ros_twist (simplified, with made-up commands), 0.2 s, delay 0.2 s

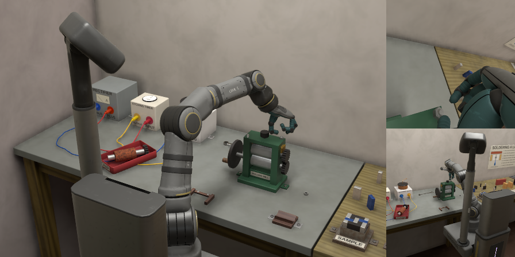R 550 -86 178, 0 0 -100, 58 -81 0, 12, tips 14 22 91, 14 57 92, 6 36 62. Base. Camera -874 -621 961, 76 46 -45, 51 -86 -1

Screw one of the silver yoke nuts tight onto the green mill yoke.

twist: {linear: {x: -0.002, y: 0.002, z: -0.001}, angular: {x: 0.00, y: 0.01, z: 0.69}}
gripper: {position: 0.012}
thumb: {thumb_x: 0.000, thumb_y: 0.000, thumb_z: 0.000}
index: {index_x: 0.000, index_y: 0.000, index_z: 0.000}
middle: {middle_x: 0.000, middle_y: 0.000, middle_z: 0.000}
cmd_vel: {linear: {x: 0.000, y: 0.000}, angular: {z: 0.00}}
